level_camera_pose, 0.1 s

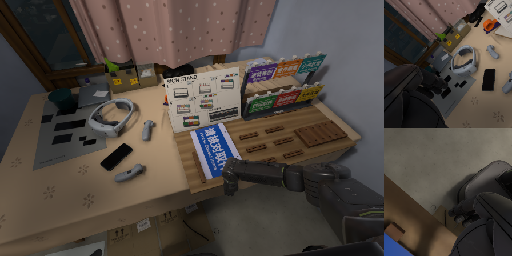R 175 801 343, -10 79 61, 28 61 -74, 81, tips 12 -12 103, 17 89 104, 3 89 105, -11 90 102, -24 88 86. L -411 240 81, 0 100 0, 14 0 -99, 81, tips 13 10 103, 18 -89 104, 3 -90 105, -11 -90 102, -24 -88 86. Base. Head -8 50. Camera 821, 0 77 64, 100 0 0
R544700336490579561528561426081t500500500i500500500m500500500r500500500l500500500 L397560270500600500514500401081t500500500i500500500m500500500r500500500l500500500 B500500500 E500500

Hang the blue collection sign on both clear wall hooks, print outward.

R545700331490579560528560425081t500502501i500500501
